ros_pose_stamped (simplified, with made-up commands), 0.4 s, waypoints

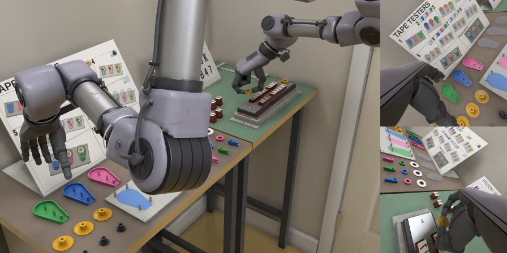R 365 -346 79, 1 0 -100, 69 73 1, 11, tips 16 27 108, 22 62 110, 5 44 64, -12 42 56, -28 39 51. L 338 336 167, -19 1 -98, -96 21 19, 96, tips 15 12 123, 26 -105 124, 5 -106 125, -16 -106 122, -40 -102 103. Base. Camera -404 668 708, 61 -60 -51, -71 -71 -2
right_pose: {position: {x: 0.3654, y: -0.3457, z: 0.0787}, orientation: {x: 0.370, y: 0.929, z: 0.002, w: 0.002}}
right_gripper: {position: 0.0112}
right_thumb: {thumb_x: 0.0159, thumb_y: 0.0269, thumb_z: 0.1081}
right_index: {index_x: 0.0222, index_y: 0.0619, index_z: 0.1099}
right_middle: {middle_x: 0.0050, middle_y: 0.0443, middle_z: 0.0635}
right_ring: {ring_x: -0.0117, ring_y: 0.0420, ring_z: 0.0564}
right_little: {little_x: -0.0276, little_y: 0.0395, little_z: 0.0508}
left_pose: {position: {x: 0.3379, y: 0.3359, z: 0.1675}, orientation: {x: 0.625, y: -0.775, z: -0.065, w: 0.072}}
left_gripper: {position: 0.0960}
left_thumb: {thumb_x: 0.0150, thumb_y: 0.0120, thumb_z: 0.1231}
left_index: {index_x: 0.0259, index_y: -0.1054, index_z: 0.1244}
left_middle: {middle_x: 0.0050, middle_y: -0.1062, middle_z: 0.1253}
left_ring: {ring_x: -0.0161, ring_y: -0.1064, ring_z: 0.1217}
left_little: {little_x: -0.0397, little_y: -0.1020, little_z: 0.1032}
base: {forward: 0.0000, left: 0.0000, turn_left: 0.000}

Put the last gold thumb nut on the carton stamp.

right_pose: {position: {x: 0.3659, y: -0.3482, z: 0.0796}, orientation: {x: 0.370, y: 0.929, z: 0.001, w: 0.002}}
right_gripper: {position: 0.0000}
right_thumb: {thumb_x: 0.0169, thumb_y: 0.0317, thumb_z: 0.1064}
right_index: {index_x: 0.0213, index_y: 0.0562, index_z: 0.1072}
right_middle: {middle_x: 0.0050, middle_y: 0.0443, middle_z: 0.0634}
right_ring: {ring_x: -0.0116, ring_y: 0.0421, ring_z: 0.0563}
right_little: {little_x: -0.0274, little_y: 0.0396, little_z: 0.0507}
left_pose: {position: {x: 0.3383, y: 0.3340, z: 0.1671}, orientation: {x: 0.625, y: -0.775, z: -0.064, w: 0.072}}
base: {forward: -0.0011, left: 0.0085, turn_left: 0.000}
